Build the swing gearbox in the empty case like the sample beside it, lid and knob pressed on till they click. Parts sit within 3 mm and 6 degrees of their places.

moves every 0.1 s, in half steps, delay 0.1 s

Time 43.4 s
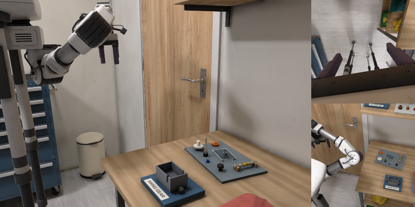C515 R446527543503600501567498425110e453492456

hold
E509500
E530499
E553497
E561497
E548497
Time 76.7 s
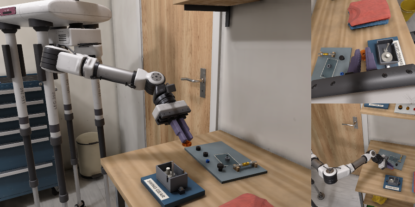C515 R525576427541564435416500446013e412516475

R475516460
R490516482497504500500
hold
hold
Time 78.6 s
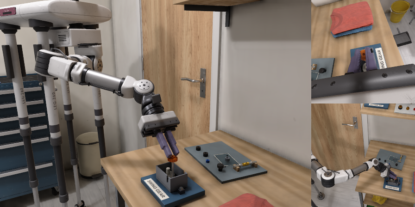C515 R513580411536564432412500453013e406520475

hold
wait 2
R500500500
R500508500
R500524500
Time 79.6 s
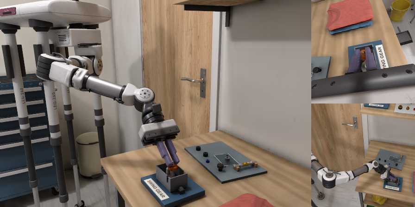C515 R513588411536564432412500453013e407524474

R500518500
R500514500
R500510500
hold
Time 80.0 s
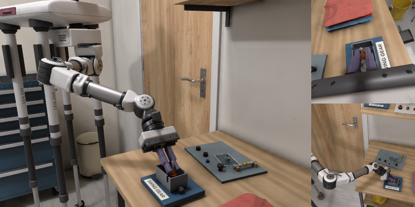C515 R513593411536564432412500453013e407527474

hold
hold
R500500500501500501510
R500500500501500501509
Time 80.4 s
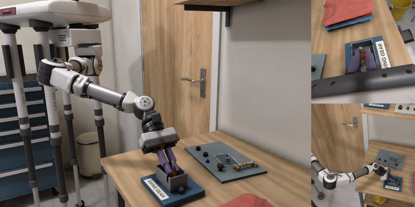C515 R513594411536564432412500453013e407528474

hold
hold
hold
hold
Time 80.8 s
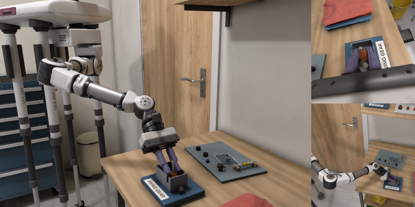C515 R513594411536564433412500453022e408528474

R500486500
R500464500
R503436506
R512418514499496499500e499446504
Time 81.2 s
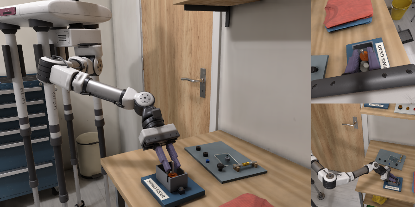C515 R513589411536564433412500453022e407526474

R529424533497492500500
R551446559497484500500
R569476579500478500504
R576492586499476499500e531492499
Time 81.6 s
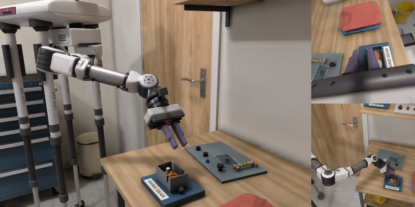C515 R520576419541563435416500446022e408517475

R578502590499476499500
R576508588499478499500
R572524581499478499500
R564544572499480499500e542532496
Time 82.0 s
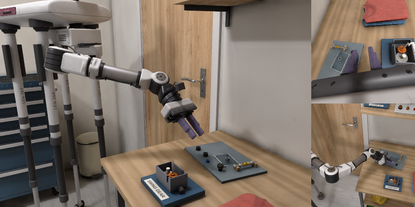C515 R536576437552562442425500433026e415517475

R548566557499484499500e534542496
R534580540501490499500e532554498
R518584522501494499500e518560498
R510570510
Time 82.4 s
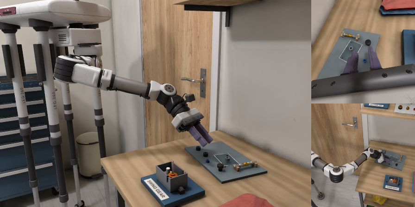C515 R545590448558562447432500427026e422525474

R503544503
R500522500
hold
hold
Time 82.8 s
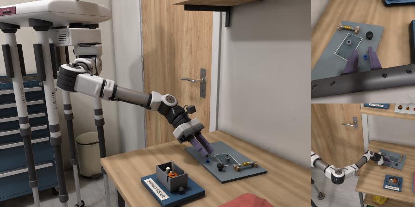C515 R546598449559561447433500426026e424533474

hold
R500508500
R501518499
R501526499
R501526499
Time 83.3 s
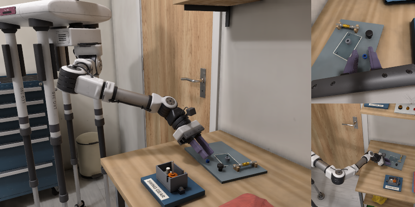C515 R546600448559562447433500426026e424535474

R500520500
R500512500e503498500
Re503496500
hold
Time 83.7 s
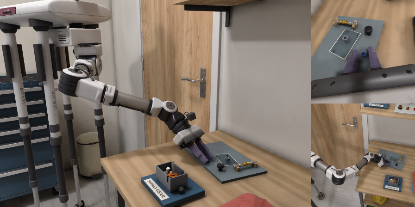C515 R546604448558562447433500426026e425537474

hold
R500500500500500500481
hold
hold
hold
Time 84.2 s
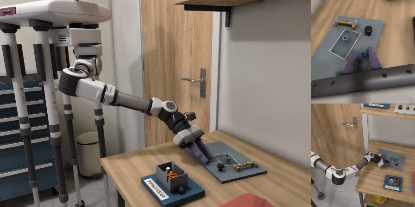C515 R546604448558561447433500426023e425537474

hold
hold
R500498500
R500492500
R500484500
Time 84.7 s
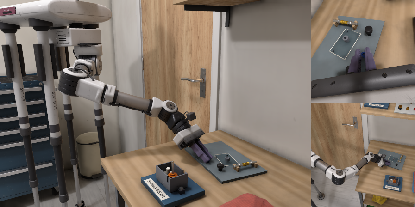C515 R546604448559561447433500426011e425537474

R500470500
R500462500
R500472500
hold
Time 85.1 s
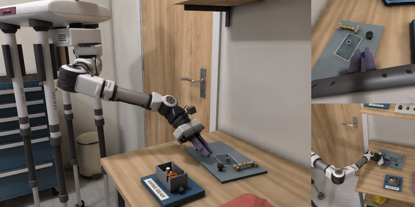C515 R546598448559561447433500426011e424534474

R500500500
hold
R497498497
R485490481500502500500
R469478463500506500500e476476496
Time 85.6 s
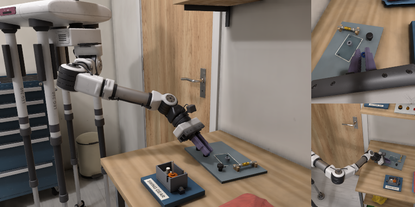C515 R546597448559561447433500426011e424533474

R452464441500508500500
R440452427499510501500
R434450418500512500500e451456503
R434448416500514500500
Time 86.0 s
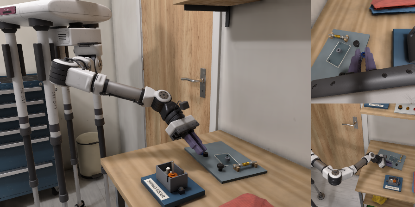C515 R537591437556562444429500429011e417527474

R434450416500514500500
R437452421499512501500
R450474439500510500500e473478505
R469496460500506500500e487492502
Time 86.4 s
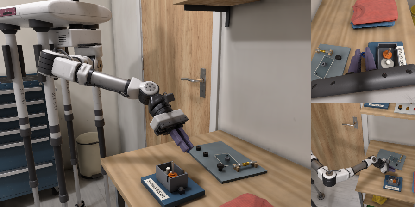C515 R524580421550562439423500436011e408519475

R484506479e494500500
hold
hold
hold
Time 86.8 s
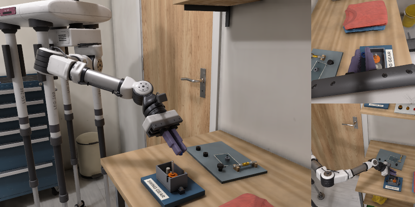C515 R519580415549562438421500438011e406518475

hold
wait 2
R487500490
R477500481
R470500474
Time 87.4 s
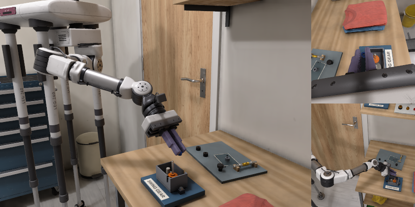C515 R518580414549562438421500438011e405518475

R472502477
R483504486
R493508496
R500508500
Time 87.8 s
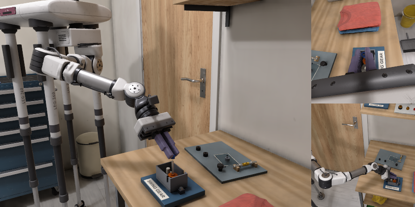C515 R513580410549562438421500438011e402518476

R500508500
R500510500
R500514500
hold
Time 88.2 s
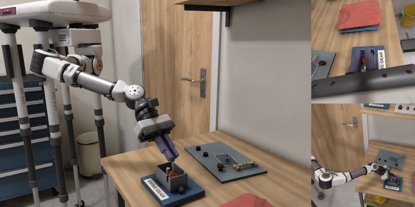C515 R513583410549562438421500438011e402520476

hold
hold
R500516500e504506498
R500532500e506518497
R500540500e503526497
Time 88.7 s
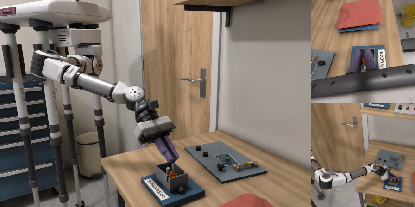C515 R513584410549562438421500438011e402521475

R500536500e499526499
R500526500e501520499
R500516500e504512498
hold
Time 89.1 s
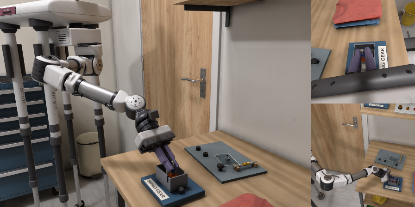C515 R513591410549562438421500438011e402526475

hold
hold
R501500501
hold
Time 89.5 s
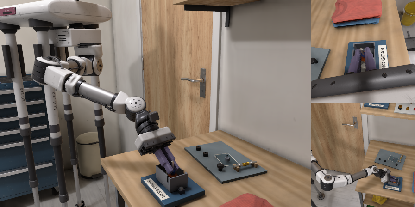C515 R513592410548562438421500438011e403526475

R500500500500500500510
R500500500500500500508
hold
hold
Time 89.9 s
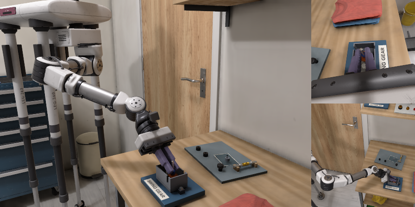C515 R513592410548562438421500438011e403526475

hold
hold
R500492500
R500472500
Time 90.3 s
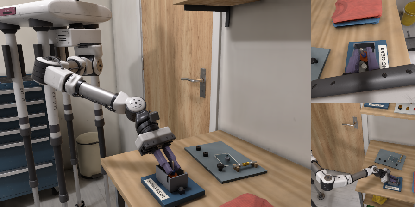C515 R514592410549562438421500438019e403526475

R501446501
R506422503500502500500e500444506
R519414509500504500500e514440505
R549428521500508500500e540454502
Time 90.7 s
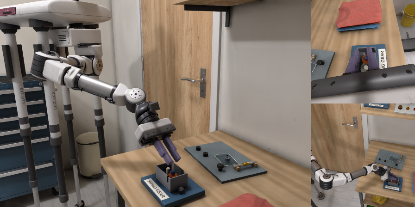C515 R514583411548562438421500439019e402520475

R576454533500512500540e569478497
R594476537499514499540e590496495
R599488541499514499540
R600496542499514499540
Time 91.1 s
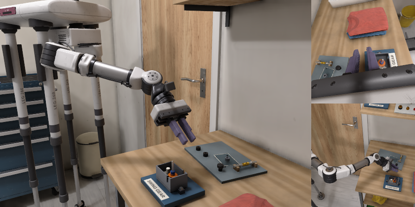C515 R525572416545562435418500443019e414514475

R600498542499516499540
R602498541499516499540
R602500541500516500540
R599508541500514500540
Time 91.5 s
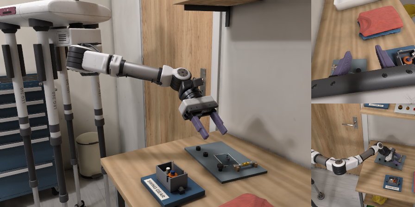C515 R547571425537561430411500454059e436517477

R593520541499514499528
R583540534497512500500
R569560529499510499500
R549578518499508499500e566548538
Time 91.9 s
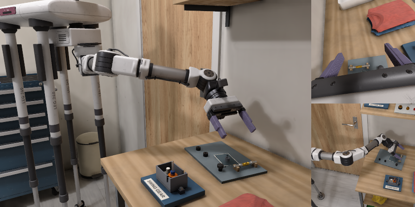C515 R566576434530561426407500463101e459523484

R530582512e546544527
R514570505500502500500
R506550503
R500528500
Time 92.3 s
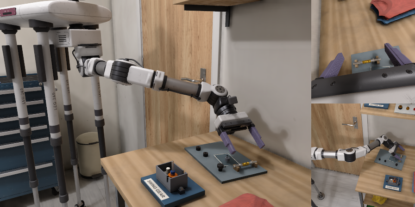C515 R573591437527560425406500467101e470532491

hold
hold
hold
R499520504
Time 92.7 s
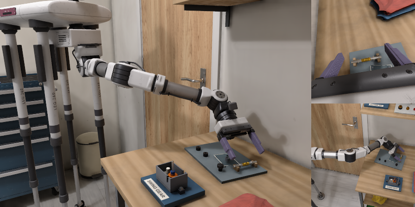C515 R573595437527560425406500467101e470534491

R499540507
R499548504
R500536500
R500522500
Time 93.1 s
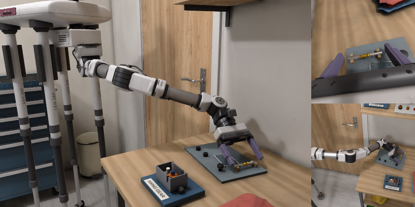C515 R573602437527560425406500467101e471537492

hold
hold
R500500500500500500478
hold
hold
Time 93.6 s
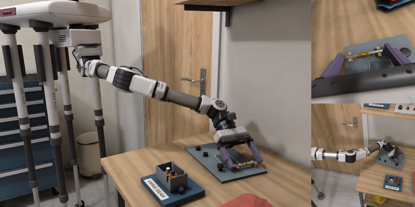C515 R573604438527560425406500467101e471539492

hold
hold
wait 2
R499492501
R499482501
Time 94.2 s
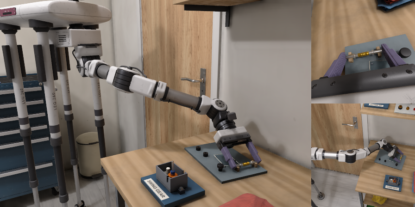C515 R573604438527560425406500467087e471539492

R499468499
R500462500
R500472500
hold
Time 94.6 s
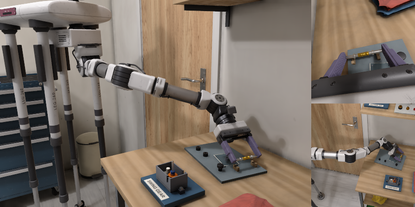C515 R573597438527560425406500467087e470536491

hold
hold
R499476499
R491450497
R474426489500498500500
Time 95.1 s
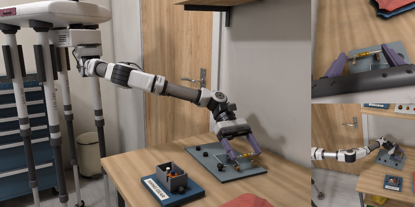C515 R573594437527560425406500467087e470535491

R454426479
R430440467500496500500
R414462460500494500500
R401484453501492501500
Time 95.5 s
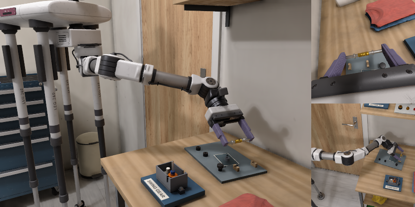C515 R562581433529560425407500464087e459525484

R400494452501492501500e396472465
R398498451500492500500
R398498453500494500500
R398498453501494501500
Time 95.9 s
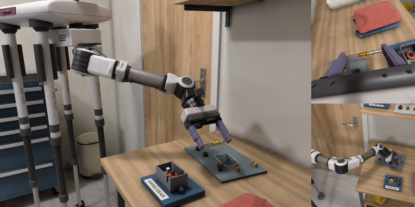C515 R542579423533560427409500459087e438520477

R401498453501492501500
R400498452500492500500e404484497
R405498455500494500500e412484503
R428508465500496500500e436496503
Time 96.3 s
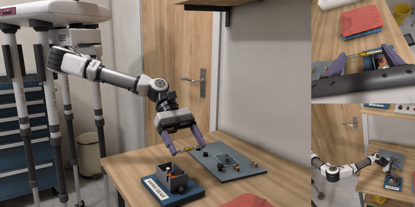C515 R525578414536560429411500455087e417517475

R456520480500496500500e463508501
R481518491
hold
hold
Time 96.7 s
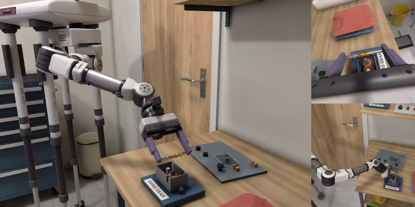C515 R514581409538560430412501452087e408517475

R500500500
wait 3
R505514491
R509530481
R509542484
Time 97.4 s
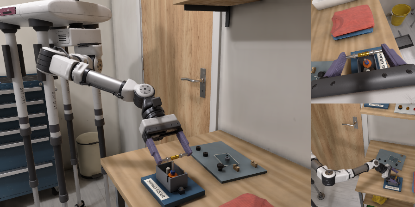C515 R514581408538560430412500453087e408518475

R504540493
R501524499
hold
R500500500
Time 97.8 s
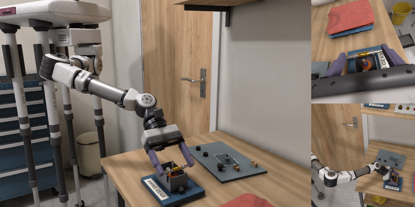C515 R516589406538560430412500453087e410524474

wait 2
R500502500
R500504500
R500508500
R500510500
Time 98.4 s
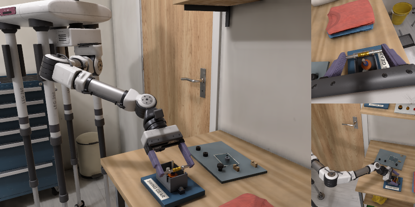C515 R515589406538560430412500453087e410524474

R500512500
R500512500
R501512501
R501512501
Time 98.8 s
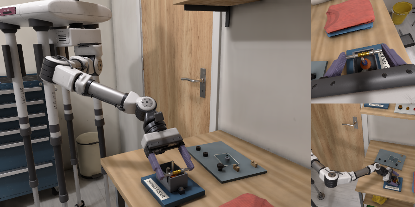C515 R515592406538560430412500453087e411526474

R500512500e503502500
R499514499e503500500
R500512500
R500510500
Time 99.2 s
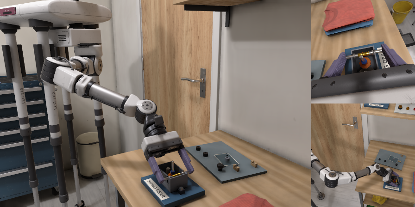C515 R515595406538560430412500453087e411527474

R500512500
R500510500
hold
hold
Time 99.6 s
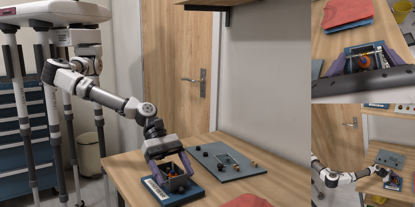C515 R515597406538560430412500453087e411528474

hold
R500500500500500500510
R500500500500500500508
hold
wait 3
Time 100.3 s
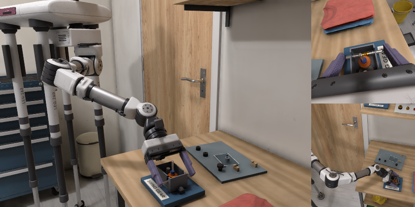C515 R515597406538560430412500453095e412528474

R500494500
R500472500
R500446500
R503418503
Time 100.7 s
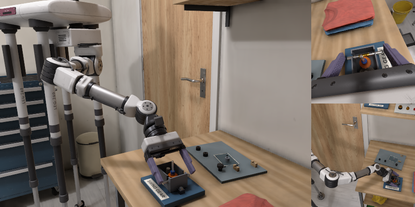C515 R515595406538560430412500453095e411527474

R513408512e503438506
R538422533e523446505
R564448558500498500460e541466503
R583476573501498501460e559488501
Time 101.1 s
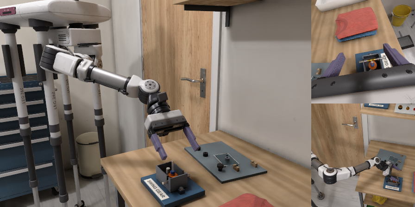C515 R520577411538560430412500452095e412516475

R589492578501498501460e569496502
R590498579500498500460e576504503
R590500579500498500460e575502508
R589504578500498500471
